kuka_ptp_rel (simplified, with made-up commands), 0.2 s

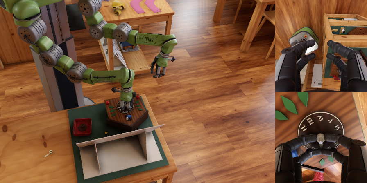R joints -24 29 20 62 127 138 33, 572 25 76, 3 2 -100, -47 88 0, 12, tips 18 -14 130, 18 14 131, -18 6 130, -18 -5 131. L joints 18 18 69 15 129 149 -108, 550 310 143, -14 -21 -97, 85 -52 -1, 27, tips 18 21 146, 18 -22 146, -18 -22 146, -18 22 146. Torso joints 684. Base. Camera 1288 -716 1277, -45 53 -72, 74 68 3

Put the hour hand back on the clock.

R: PTP_REL {A1 0.01, A2 0.12, A3 -0.49, A4 -0.03, A5 0.54, A6 -0.74, A7 0.53}
R: GRIP(0.0)
L: PTP_REL {A1 -0.01, A2 0.05, A3 -0.07, A4 0.00, A5 0.01, A6 -0.02, A7 0.02}
L: GRIP(27.1)
